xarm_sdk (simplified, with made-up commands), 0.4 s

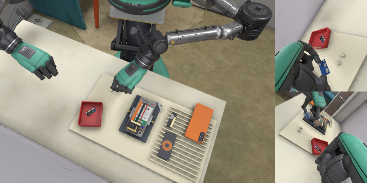R 536 -207 129, 5 20 -98, 27 94 20, 0, tips 21 44 80, 18 47 124, 6 44 74, -10 40 67, -23 39 60. L 517 42 68, 9 -1 -100, -69 72 -7, 18, tips 17 -24 107, 17 -68 108, 7 -45 65, -10 -41 58, -22 -41 53. Base. Camera 836 132 720, -43 -6 -90, -18 98 2
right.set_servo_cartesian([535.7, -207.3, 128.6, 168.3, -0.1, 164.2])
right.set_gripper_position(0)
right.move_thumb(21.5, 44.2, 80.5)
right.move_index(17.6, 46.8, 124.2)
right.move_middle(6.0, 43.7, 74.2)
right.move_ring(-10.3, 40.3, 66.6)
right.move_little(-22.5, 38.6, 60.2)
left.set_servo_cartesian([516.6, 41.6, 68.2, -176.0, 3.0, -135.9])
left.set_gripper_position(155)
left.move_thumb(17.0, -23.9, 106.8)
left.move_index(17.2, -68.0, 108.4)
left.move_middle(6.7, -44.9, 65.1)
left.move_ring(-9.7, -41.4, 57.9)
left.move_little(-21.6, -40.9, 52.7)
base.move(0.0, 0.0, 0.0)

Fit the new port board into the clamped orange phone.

right.set_servo_cartesian([535.8, -207.4, 128.8, 168.3, -0.1, 164.2])
right.move_thumb(21.4, 44.4, 80.6)
right.move_index(17.4, 47.5, 124.8)
right.move_ring(-10.3, 40.3, 66.5)
right.move_little(-22.3, 38.6, 60.4)
left.set_servo_cartesian([519.6, 68.3, 67.9, -174.7, 7.6, -97.3])
left.set_gripper_position(19)
left.move_thumb(16.6, -26.5, 105.4)
left.move_index(18.0, -62.9, 106.4)
left.move_middle(6.7, -44.4, 65.4)
left.move_ring(-9.8, -41.5, 57.8)
left.move_little(-21.3, -40.9, 52.6)
